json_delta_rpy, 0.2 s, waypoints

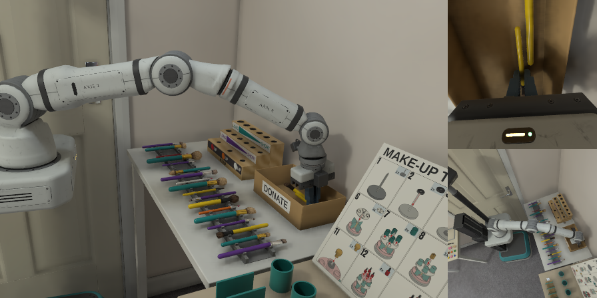R 793 -243 22, 14 1 -99, 98 13 15, 7. Camera 259 -1057 522, 29 89 -35, 95 -30 4

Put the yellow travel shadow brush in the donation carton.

{"arm": {"position": {"x": -0.4, "y": 0.3, "z": -3.0}, "grip": 0.00}}
